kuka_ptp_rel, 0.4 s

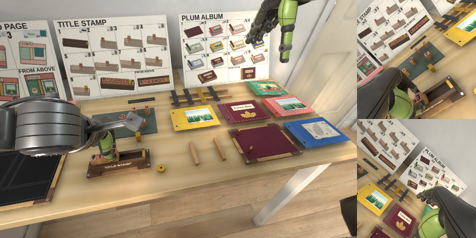R joints 99 59 -43 104 -99 115 -143, 420 -327 278, 0 0 -100, 100 0 0, 96, tips 15 -12 123, 21 106 124, 4 106 125, -13 107 122, -28 104 102. L joints 109 35 -96 131 68 -84 94, 396 66 65, 0 -1 -100, -100 9 0, 7, tips 16 -30 124, 16 -60 126, 6 -45 63, -10 -43 55, -22 -42 51. Torso joints 262. Base. Camera 101 -25 416, 70 -21 -68, -28 -96 0

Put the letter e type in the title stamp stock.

L: PTP_REL {A1 -1.09, A2 0.20, A3 -0.84, A4 0.53, A5 -1.71, A6 0.29, A7 0.59}
L: GRIP(0.0)
